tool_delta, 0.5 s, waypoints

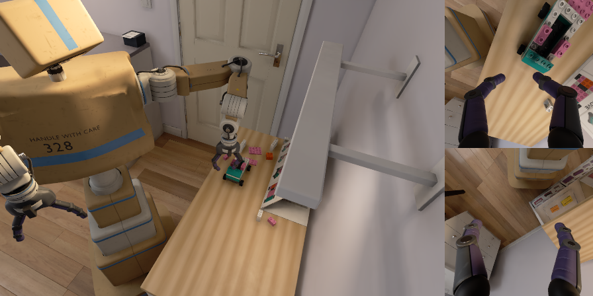R -422 618 320, 0 100 0, 89 0 46, 126, tips 0 -74 146, 0 74 147. L 52 762 671, 0 100 0, 99 0 15, 49, tips 0 33 146, 0 -32 147. Base. Camera 1660, 3 70 72, 100 -5 0

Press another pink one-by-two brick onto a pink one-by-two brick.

R501500500500500500500 L644534512499500441499t500500500i500500500 B500500500
